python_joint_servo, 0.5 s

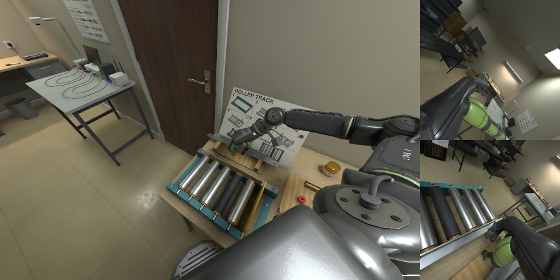R joints 63 83 -80 109 112 -47 -52, 390 -322 122, 1 1 -100, 45 89 2, 26, tips 14 26 124, 23 68 125, 6 67 126, -10 40 66, -22 39 59. L joints -7 104 59 143 47 -97 165, 381 341 622, 99 -15 3, -14 -99 -2, 96, tips 15 12 123, 21 -106 124, 4 -106 125, -13 -107 122, -28 -104 102. Torso joints 458. Base. Head -26 47. Camera 93 -35 627, 61 -30 -73, -43 -90 0
right.servo_j([1.098, 1.453, -1.393, 1.897, 1.947, -0.827, -0.910])
right.gripper.move(0.026)
right.move_thumb(0.014, 0.026, 0.124)
right.move_index(0.023, 0.068, 0.125)
right.move_middle(0.006, 0.067, 0.126)
right.move_ring(-0.010, 0.040, 0.066)
right.move_little(-0.022, 0.039, 0.059)
left.servo_j([-0.123, 1.819, 1.026, 2.498, 0.826, -1.691, 2.873])
left.gripper.move(0.096)
left.move_thumb(0.015, 0.012, 0.123)
left.move_index(0.021, -0.106, 0.124)
left.move_middle(0.004, -0.106, 0.125)
left.move_ring(-0.013, -0.107, 0.122)
left.move_little(-0.028, -0.104, 0.102)
torso.move(0.458)
base.move(0.000, 0.000, 0.000)
head.move(-0.449, 0.819)

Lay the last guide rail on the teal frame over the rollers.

right.servo_j([1.081, 1.508, -1.405, 1.985, 1.638, -0.654, -0.361])
right.move_thumb(0.014, 0.026, 0.125)
right.move_index(0.023, 0.067, 0.126)
right.move_little(-0.021, 0.039, 0.059)
